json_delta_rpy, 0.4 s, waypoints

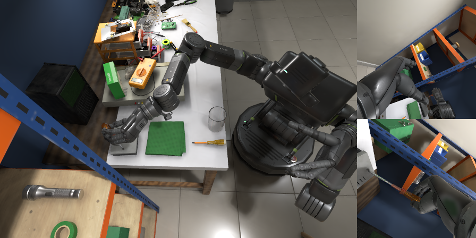R 842 -336 947, 66 -73 -18, 72 68 -9, 15, tips 15 30 124, 21 59 125, 5 60 124, -13 59 121, -28 57 110. L 529 100 1048, 57 -82 5, -82 -57 8, 96, tips 15 12 123, 21 -106 124, 4 -106 125, -13 -107 122, -28 -104 102. Camera 847 72 1530, -30 -42 -86, -74 67 -7

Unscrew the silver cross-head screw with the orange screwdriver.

{"right": {"position": {"x": -2.2, "y": -2.2, "z": -4.5}, "rotation": {"roll": 0.4, "pitch": 0.6, "yaw": 22.7}, "grip": 0.00, "thumb": {"thumb_x": 3.6, "thumb_y": 43.0, "thumb_z": -22.0}, "index": {"index_x": -1.7, "index_y": -29.9, "index_z": -15.9}, "middle": {"middle_x": 0.0, "middle_y": -8.9, "middle_z": -4.0}, "ring": {"ring_x": 1.2, "ring_y": -4.9, "ring_z": -2.0}}, "left": {"position": {"x": 0.3, "y": -1.3, "z": -0.1}, "rotation": {"roll": 0.1, "pitch": 0.0, "yaw": 0.0}}}
